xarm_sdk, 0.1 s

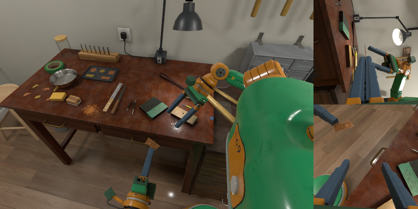R 275 -251 133, 56 39 -73, 56 -83 -1, 66. L 327 -99 115, 0 -100 -1, -1 -1 100, 0. Camera 234 168 644, 17 -67 -73, -97 -23 -2
right.set_servo_cartesian([275.0, -250.6, 132.8, -179.1, -43.2, 33.5])
right.set_gripper_position(697)
left.set_servo_cartesian([326.7, -98.7, 115.0, 90.7, -0.5, 0.3])
left.set_gripper_position(1)

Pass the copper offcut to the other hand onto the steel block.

right.set_servo_cartesian([286.6, -226.1, 139.4, -179.3, -44.2, 43.1])
left.set_servo_cartesian([326.6, -98.6, 115.1, 90.6, -0.5, 0.2])
left.set_gripper_position(2)
